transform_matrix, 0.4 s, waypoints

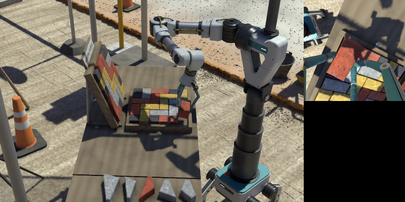R 386 -197 978, 15 -13 -98, 68 -70 20, 31, tips 0 -56 200, 5 1 197, -5 1 198. Base. Camera 1665 1095 2288, -53 -63 -58, -77 64 0
matrix: 0.713 0.684 0.154 0.386 0.700 -0.701 -0.135 -0.197 0.016 0.204 -0.979 0.978; gripper: 0.031; thumb: 0.000 -0.056 0.200; index: 0.005 0.001 0.197; middle: -0.005 0.001 0.198
base: 0.000 0.000 0.000

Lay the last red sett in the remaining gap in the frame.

matrix: 0.668 0.728 0.150 0.382 0.744 -0.653 -0.143 -0.198 -0.006 0.207 -0.978 0.967; gripper: 0.030; thumb: 0.000 -0.033 0.198; index: -0.005 -0.014 0.190; middle: 0.005 -0.014 0.190
